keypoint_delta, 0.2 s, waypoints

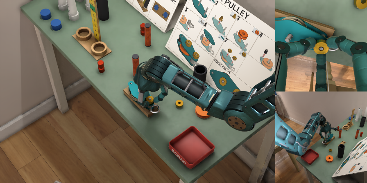R 3 1251 914, 1 100 0, 44 0 -90, 21, tips 0 -19 152, 17 10 152, -16 9 151. Base. Camera 1316, -2 80 60, 100 3 0

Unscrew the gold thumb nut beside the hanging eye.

R501500502500500483495500515t500504498i493496497m506497497 B500500500
